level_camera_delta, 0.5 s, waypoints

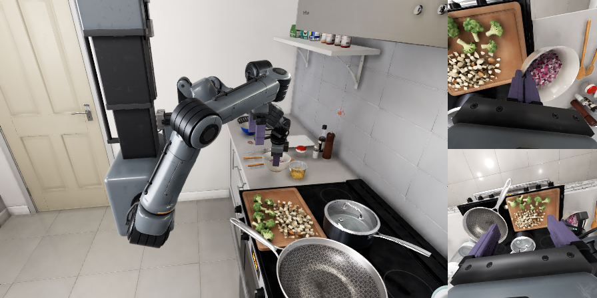R 106 365 806, 0 100 0, -12 0 99, 94. L 231 600 1014, 4 98 18, 22 -18 96, 6. Base. Camera 803, -1 46 89, 100 1 0

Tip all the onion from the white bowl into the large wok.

R500500499 L501499499501500500494 B500354500
